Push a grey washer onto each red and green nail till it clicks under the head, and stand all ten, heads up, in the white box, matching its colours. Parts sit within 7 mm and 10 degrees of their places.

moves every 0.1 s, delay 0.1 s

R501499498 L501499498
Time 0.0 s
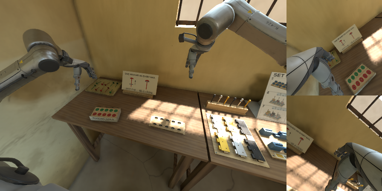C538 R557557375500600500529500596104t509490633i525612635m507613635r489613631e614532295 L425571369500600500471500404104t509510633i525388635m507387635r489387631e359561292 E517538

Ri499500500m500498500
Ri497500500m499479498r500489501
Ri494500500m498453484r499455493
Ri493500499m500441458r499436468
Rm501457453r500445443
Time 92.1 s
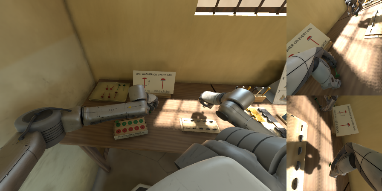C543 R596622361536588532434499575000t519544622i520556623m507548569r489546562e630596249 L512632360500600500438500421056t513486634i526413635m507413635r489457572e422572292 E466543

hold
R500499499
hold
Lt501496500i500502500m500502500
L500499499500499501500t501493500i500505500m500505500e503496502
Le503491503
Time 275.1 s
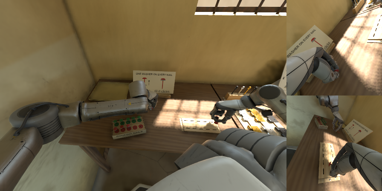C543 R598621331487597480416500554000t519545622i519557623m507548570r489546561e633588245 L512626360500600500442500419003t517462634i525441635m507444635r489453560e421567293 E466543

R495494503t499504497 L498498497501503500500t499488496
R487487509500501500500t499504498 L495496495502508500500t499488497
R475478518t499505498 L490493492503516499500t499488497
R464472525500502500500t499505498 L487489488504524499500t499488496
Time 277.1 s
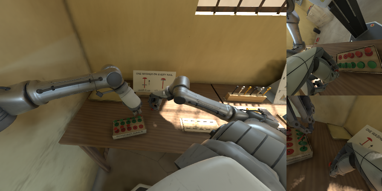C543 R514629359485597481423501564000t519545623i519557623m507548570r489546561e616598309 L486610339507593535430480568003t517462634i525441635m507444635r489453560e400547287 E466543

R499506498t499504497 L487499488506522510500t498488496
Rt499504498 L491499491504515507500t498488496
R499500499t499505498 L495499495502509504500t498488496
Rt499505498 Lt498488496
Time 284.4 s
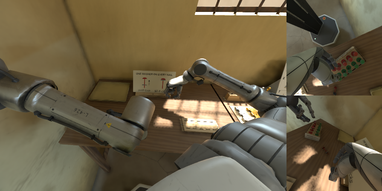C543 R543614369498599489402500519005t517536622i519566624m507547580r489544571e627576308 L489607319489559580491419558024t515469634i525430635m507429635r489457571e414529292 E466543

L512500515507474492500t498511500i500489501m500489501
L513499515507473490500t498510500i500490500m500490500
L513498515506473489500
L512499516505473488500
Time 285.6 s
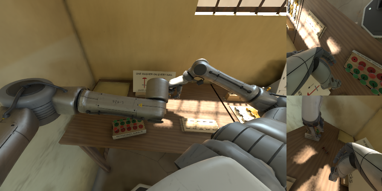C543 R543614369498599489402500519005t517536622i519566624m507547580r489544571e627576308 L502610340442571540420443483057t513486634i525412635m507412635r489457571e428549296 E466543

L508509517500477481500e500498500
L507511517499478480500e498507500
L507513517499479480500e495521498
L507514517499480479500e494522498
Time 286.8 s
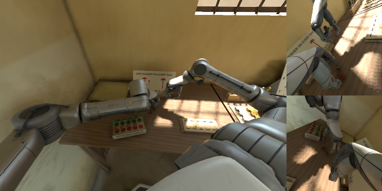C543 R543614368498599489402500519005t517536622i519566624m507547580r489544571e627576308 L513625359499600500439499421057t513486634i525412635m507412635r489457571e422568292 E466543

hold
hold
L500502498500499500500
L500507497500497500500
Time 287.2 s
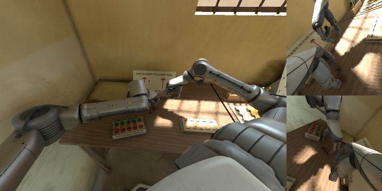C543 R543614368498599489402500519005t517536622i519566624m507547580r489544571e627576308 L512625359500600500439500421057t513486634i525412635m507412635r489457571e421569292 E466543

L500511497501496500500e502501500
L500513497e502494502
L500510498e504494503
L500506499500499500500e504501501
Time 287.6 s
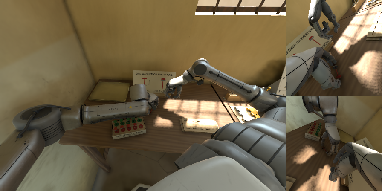C543 R543614369498599489402500519005t517536622i519566624m507547580r489544571e627576308 L513630359500600500442500418057t513486634i525412635m507412635r489457571e422569292 E466543

hold
hold
hold
L500499499500499500500t501494500i500503500m500503500
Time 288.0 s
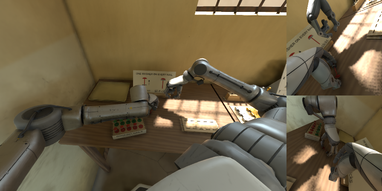C543 R543614368498599489402500519005t517536622i519566624m507547580r489544571e627576308 L513631359500600500443500418057t513486634i525412635m507412635r489457571e422569292 E466543

L500499499500498500500t501493500i500505500m500505500e503494502
Le504493503
Lt501495500i500505500m500505500
Lt501496500i500504500m500505500
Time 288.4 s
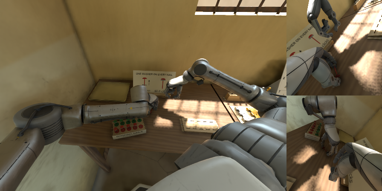C543 R543614368498599489402500519005t517536622i519566624m507547580r489544571e627576308 L513632359500600500444500417047t514480634i525417635m507417635r489457571e423568293 E466543

Lt501496500i500505500m500505500
Lt501496500i500504500m500505500
Lt501496500i500504500m500505500
Lt501496500i500504500m500505500
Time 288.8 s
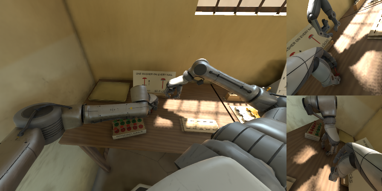C543 R543614368498599489402500519005t517536622i519566624m507547580r489544571e627576308 L513632359500600500444500417036t514475634i525422635m507423635r489457571e423568293 E466543

Lt501496500i500504500m500505500
Lt501496500i500504500m500505500
Lt501495500i500504500m500505500
Lt501495500i500504500m500505500
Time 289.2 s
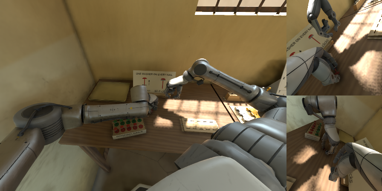C543 R543614368498599489402500519005t517536622i519566624m507547580r489544571e627576308 L513632359500600500444500417026t515471634i525427635m507429635r489457571e423568293 E466543

Lt501496500i500504500m500505500
Lt501496500i500504500m500505500
Lt501495500i500505500m500505500
Li500505500m500505500
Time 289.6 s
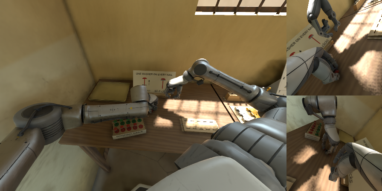C543 R543614368498599489402500519005t517536622i519566624m507547580r489544571e627576308 L513632359500600500444500417016t516466634i525431635m507435635r489457571e423568293 E466543

Lt501495500i500505500m500505500
Lt501495500i500505500m500506500
Li500505500m500506500
Lt500500499i500505500m500501500
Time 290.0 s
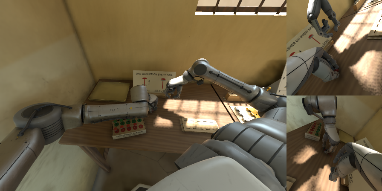C543 R543614369498599489402500519005t517536622i519566624m507547580r489544571e627576308 L513632359500600500444500417006t517461635i526437636m507440636r489457571e423568293 E466543

Lt501494498i500502499m499503498
Lt502484495i499505498m499506496r500499497
Lt503476491i498508496m499511494r500500497
Lt503476491i498510496m499511494r500500497
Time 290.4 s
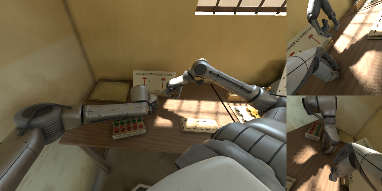C543 R543614368498599489402500519005t517536622i519566624m507547580r489544571e627576308 L513632359500600500444500417003t517460634i526439635m507441635r489456570e423568293 E466543

Lt502478491m499512494r500500497
Lt502479492i498511496r500500497
Lt502479492r500500497
Lt502479492r500499497
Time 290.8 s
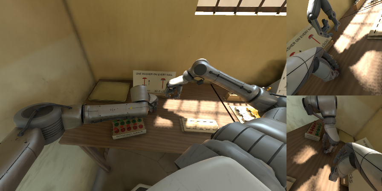C543 R543614368498599489402500519005t517536622i519566624m507547580r489544571e627576308 L513632359500600500444500417002t517458634i526439635m506442635r489456566e423568293 E466543

Lt502479491r500499497
Lt502479491r500499497
Lt502479491r500499497
Lt501479492
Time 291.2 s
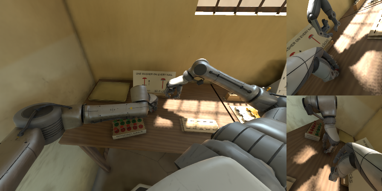C543 R543614368498599489402500519005t517536622i519566624m507547580r489544571e627576308 L513632359500600500444500417001t517458634i526439635m506442635r489455563e423568293 E466543

Lt501479492r500499498
L500498499t501480492i497510496m500511495r500499499
L500492499t501482493i498509496m500509495
L499486498t501483494i498508497m499509496
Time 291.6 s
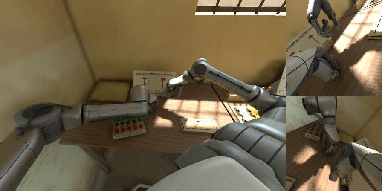C543 R543614368498599489402500519005t517536622i519566624m507547580r489544571e627576308 L513631359500600500444500417002t517459634i525439635m507442635r489454560e423568293 E466543

L497484496501505500500t501484494i499507497m498508496
L494484494503512499500t500485495m499508496
L491485491504520498500t500485495
L488486489505525498500t500486495i498507498
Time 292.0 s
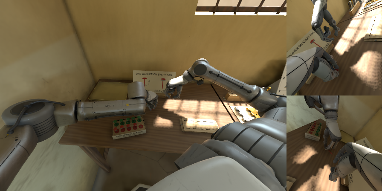C543 R543614368498599489402500519005t517536622i519566624m507547580r489544571e627576308 L511625358501600503435503424002t517459634i526439635m507442636r489454560e419564293 E466543

L487485488506528499500t500486495
L487483487506530499500t500486495
L487482487506530500500t500486495
L487483488507529500500t500486495
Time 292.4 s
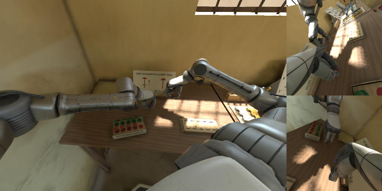C543 R543614369498599489402500519005t517536622i519566624m507547580r489544571e628576308 L506619353505599511410509457002t517459634i525439635m507442635r489454560e410554291 E466543

L487486488507529501500t500486495
L487487487507529502500t500486495i499506497
L487489487507529503500t500486495
L487492487507529504500t500486496m499507497
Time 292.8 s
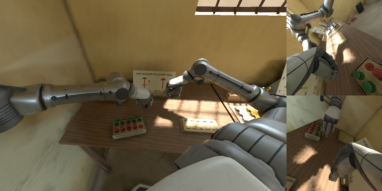C543 R543614369498599489402500519005t517536622i519566624m507547580r489544571e627576308 L502614350509598518401510494002t517459634i525439635m507442635r489454560e405547289 E466543

L488494487508529504500t500486495i499506498
L488495487508529505500t500486495
L487498487508529506500t499487495e503504501
L487499487508528506500t499487495i499507498e504500502
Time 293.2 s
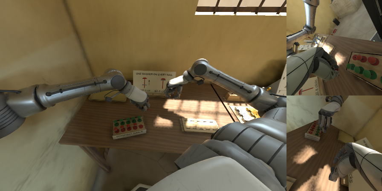C543 R543614369498599489402500519005t517536622i519566624m507547580r489544571e628576308 L496611345513596527409501541002t517459634i525438635m507441636r489454560e402551288 E466543

L487500487509528507500t499487496e502497501
L487500487510528508500t499487496e505495503
L488500487509527508500t499487495e505493503
L488499488509525508500t499486495
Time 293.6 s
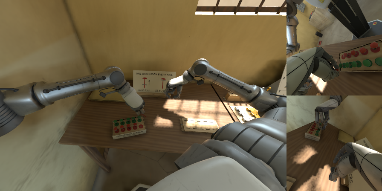C543 R543614368498599489402500519005t517536622i519566624m507547580r489544571e628576308 L491611341516593533429487569002t517459634i526439635m507442636r489454560e402550288 E466543

L490500490507519507500t499486495
L493499493505513505500t499487495
L497500496502507503500t499487495
Lt499487495
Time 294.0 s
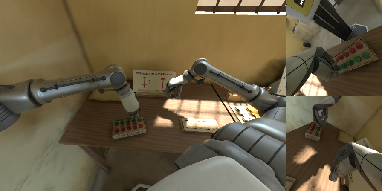C543 R543613369498599489402500519005t517536622i519566624m507547580r489544571e628576308 L488610337518591539453473584002t517459634i526439635m507442636r489454560e402547288 E466543

Lt499487496
Lt499487496
L500499498501500501500t499487496
L501497497504500502500t499486495
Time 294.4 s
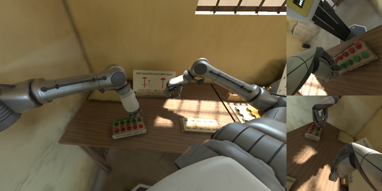C543 R543613369498599489402500519005t517536622i519566624m507547580r489544571e628576308 L487610337517591538455472585002t517459634i526439635m507442636r489454560e403547288 E466543

L502495495509501505500t499486495
L504492493514502508500t499486495
L505491491518503511500t498487495
L506492490520503512500t498487495
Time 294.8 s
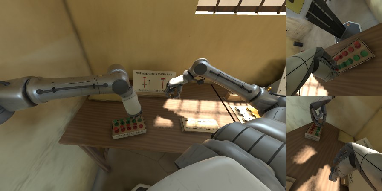C543 R543613369498599489402500519005t517536622i519566624m507547580r489544571e628576308 L488608336510585552460456581002t517459634i526439635m507442636r489454560e403542288 E466543

L506493489520503512500t498487495
L507495488520503511500t498487496
L507498488520503511500t498487496
L507501488520503512500t498487496
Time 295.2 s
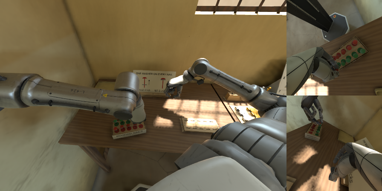C543 R543613369498599489402500519005t517536622i519566624m507547580r489544571e627576308 L491605333499567574474428565003t517459634i526439635m507442636r489454560e406533289 E466543

L507504488520503512500t498486495
L507506487521503512500t498486495
L506508487520503511500t498486495
L506508488518503510500t498487495
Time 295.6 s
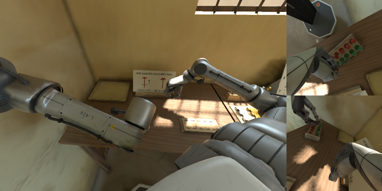C543 R543613369498599489402500519005t517536622i519566624m507547580r489544571e627576308 L493606329493541591491409541002t517459634i526439635m507442636r489454560e416531293 E466543

L505508490515502509500t498487495
L503507494509501505500t498487495
L501505497504501502500t498487496
L500504498t498487496
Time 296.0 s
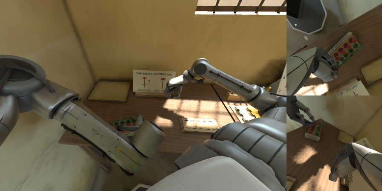C543 R543613369498599489402500519005t517536622i519566624m507547580r489544571e627576308 L495609327492524597501403524002t517459634i526439635m507442636r489454560e426534296 E466543

L499503498t498487496m500507496
L499503499t498486495
L500503499t498486495
L500504499t498486495
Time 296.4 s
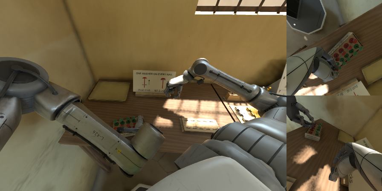C543 R543613369498599489402500519005t517536622i519566624m507547580r489544571e627576308 L495611327493523597502403524003t517459634i526439635m508442635r489454560e427535296 E466543

L500504499t498486496
L500503498t498487496
L499502498t498486496
Lt498486495
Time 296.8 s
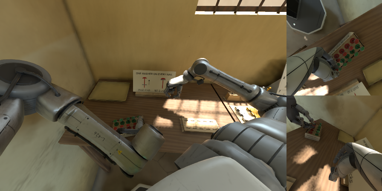C543 R543613369498599489402500519005t517536622i519566624m507547580r489544571e627576308 L495612327493523597502403524003t517459634i526439635m508442635r489454560e427537296 E466543

Lt498486495
Lt498486495
Lt498487495
Lt497487495
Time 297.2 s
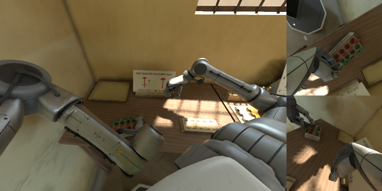C543 R543613369498599489402500519005t517536622i519566624m507547580r489544571e627576308 L495613327493523597502403524002t517459634i526439635m508442635r489454560e427537296 E466543

L500501498t498487495
L500502498t498487495
L500502498t498486496
L500502498t498487496
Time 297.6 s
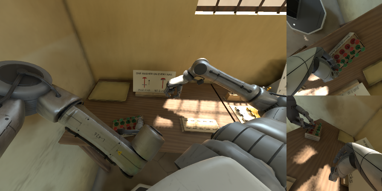C543 R543613369498599489402500519005t517536622i519566624m507547580r489544571e627576308 L495613326493523597502403524003t517459634i526439635m508442635r489454560e427537296 E466543

Lt497486496
Lt498486495
Lt498486495
Lt498486495
Lt498490497i499504499m499505498
L500498499498500500500t499497499i500501499m500502499
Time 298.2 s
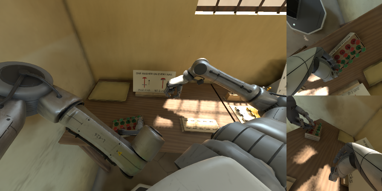C543 R543613369498599489402500519005t517536622i519566624m507547580r489544571e627576308 L495614326493523597502403524002t517459634i526439635m508442635r489454560e428538296 E466543

L501498499496500499500t500501500i500500499m500499500
L501498500494499498500i500499500
L500498500491499498500t500501500
L500497501489500498500t500501500i500499501m500499500
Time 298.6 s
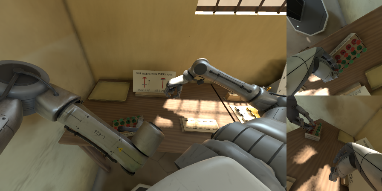C543 R543613369498599489402500519005t517536622i519566624m507547580r489544571e627576308 L495614327492530595500405530006t517461635i526438635m508440636r489454560e426537296 E466543

L501497501488500497500t500503500i500497500m500497500
L500499502486499498500t499506499i500494499m500491499r500501503
L500501502484499499500t499505500i500495500m499493500r500501506
L500502501486500499500i500497500m499495500r500501507
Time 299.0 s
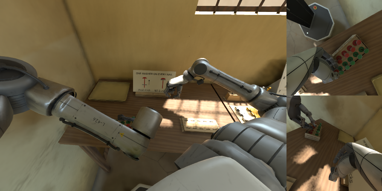C543 R543613369498599489402500519005t517536622i519566624m507547580r489544571e627576308 L495614327493548587497412548014t516465634i526434635m508435635r489454561e423534295 E466543

L500501500489500498500t500501500r500501506
L500501495493500499500r500501505
L500501490r500501504
L500498487t500499500
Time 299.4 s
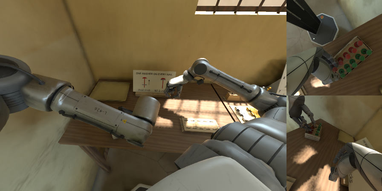C543 R543613369498599489402500519005t517536622i519566624m507547580r489544571e627576308 L496616326494560579496420560019t516467634i526432635m507432636r489456569e422533294 E466543

L500494486m500501500
L501487486
L501480488
L501479492
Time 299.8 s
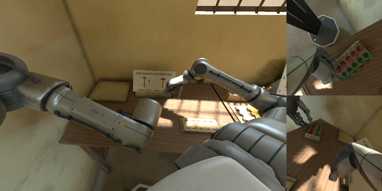C543 R543613369498599489402500519005t517536622i519566624m507547580r489544571e627576308 L496612321494560579496420560018t516466634i526432635m507432636r489456571e421531294 E466543

L500483495
L499490497
hold
hold
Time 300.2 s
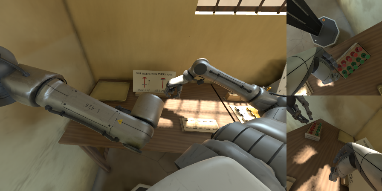C543 R543613369498599489402500519005t517536622i519566624m507547580r489544571e627576308 L496607319494560579496420560018t516466634i526432635m507433636r489456571e421526293 E466543

hold
L501495496t499504500i500497500m500496500
L501489493t499507500i500493500m500493500
L501480488t498510500i500490500m500490500
L500474483m500492500
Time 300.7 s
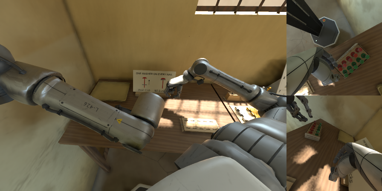C543 R543613369498599489402500519005t517536622i519566624m507547580r489544571e627575308 L496604318494560579496420560027t515471634i526428635m507428636r489456571e421524293 E466543

L500469481t499505500
L501468481
L502469482
L501471483
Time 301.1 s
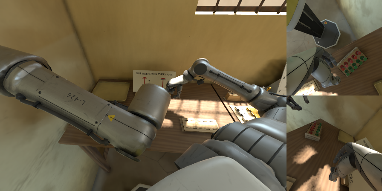C543 R543613369498599489402500519005t517536622i519566624m507547580r489544571e627576308 L497593311494560580496420560039t514477634i526422635m507422636r489456571e420515290 E466543

L500478487
L500486491
L500493495
hold
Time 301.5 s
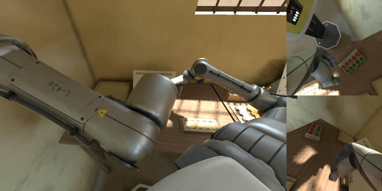C543 R543613369498599489402500519005t517536622i519566624m507547580r489544571e627576308 L497583306494560580496420560039t514477634i526422635m507421636r489456571e420508288 E466543

hold
hold
hold
hold
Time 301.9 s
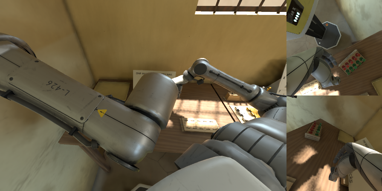C543 R543613369498599489402500519005t517536622i519566624m507547580r489544571e627576308 L497583306494560579496420560039t514477634i526422635m507421636r489456571e420508288 E466543

hold
hold
hold
hold
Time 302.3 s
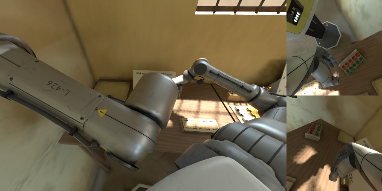C543 R543613369498599489402500519005t517536622i519566624m507547580r489544571e627576308 L497583306494560580496420560039t514477634i526422635m507421636r489456571e420508288 E466543

done
